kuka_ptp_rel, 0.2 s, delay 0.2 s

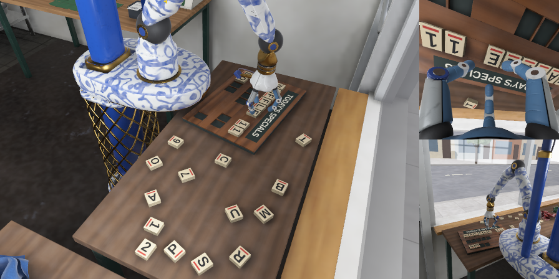R joints 11 32 24 123 -23 30 -38, 426 68 66, -3 2 -100, 36 93 1, 56, tips 0 -38 146, 30 17 146, -31 18 146. Torso joints 575. Base. Camera 658 -837 777, -31 65 -69, 90 43 0

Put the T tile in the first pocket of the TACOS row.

PTP_REL {A1 -3.41, A2 3.35, A3 -5.70, A4 -8.34, A5 5.38, A6 3.28, A7 14.77}
GRIP(62.3)
